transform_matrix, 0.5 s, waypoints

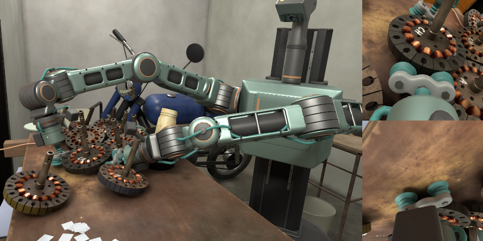R 636 -472 684, -12 30 -95, -92 -40 -1, 40. L 588 -353 703, 20 -89 -42, -88 -35 31, 40. Camera 1103 121 995, -86 -45 -24, -48 88 6
right matrix: 0.376 -0.919 -0.123 0.636 -0.869 -0.395 0.298 -0.472 -0.323 -0.005 -0.947 0.684; gripper: 0.040
left matrix: 0.423 -0.883 0.203 0.588 -0.306 -0.350 -0.885 -0.353 0.853 0.312 -0.418 0.703; gripper: 0.040

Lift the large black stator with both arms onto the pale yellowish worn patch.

right matrix: 0.388 -0.914 -0.122 0.645 -0.865 -0.407 0.295 -0.493 -0.319 -0.009 -0.948 0.703
left matrix: 0.424 -0.883 0.201 0.587 -0.308 -0.349 -0.885 -0.342 0.852 0.313 -0.420 0.728
